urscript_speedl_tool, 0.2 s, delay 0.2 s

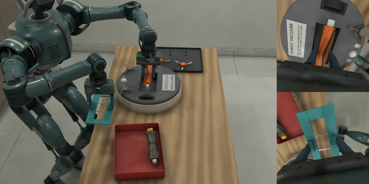R -179 899 1064, 0 100 0, -100 0 9, 83. L 24 928 1313, -1 100 1, -100 -1 8, 36. Base. Camera 1036, -2 62 79, 100 3 0

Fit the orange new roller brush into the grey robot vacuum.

speedl(in_tool([0.000, 0.000, 0.000, 0.00, 0.00, 0.00]), a=5) # right
rq_move(86) # right
speedl(in_tool([0.001, -0.006, 0.038, 0.00, 0.00, 0.00]), a=5) # left
rq_move(255) # left
set_base([0.000, 0.000, 0.00])
